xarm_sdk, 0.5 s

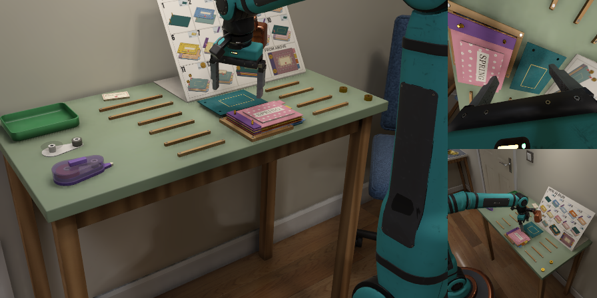R 615 -198 869, 9 -11 -99, 94 33 5, 105. Camera -173 749 1340, 59 -67 -46, -75 -66 0
arm.set_servo_cartesian([615.1, -197.8, 868.9, 177.0, 7.8, 109.0])
arm.set_gripper_position(813)

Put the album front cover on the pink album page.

arm.set_servo_cartesian([656.5, -230.3, 848.4, 175.9, 0.3, 76.4])
